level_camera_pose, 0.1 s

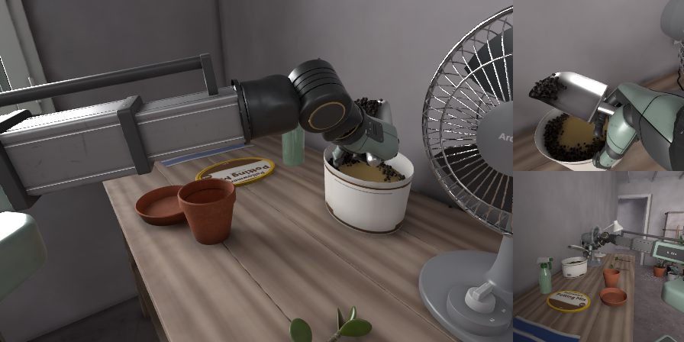R 178 238 580, -3 71 70, 99 9 -5, 14, tips -2 6 122, 18 33 106, 6 38 64, -6 25 55. Camera 390, -2 41 91, 100 6 0
R545559395497571570599509495014t500500500i500500500m500500500r500500500

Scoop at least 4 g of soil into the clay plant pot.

R545559395497571570600509495015t499500500i501500500m499504496r500500499
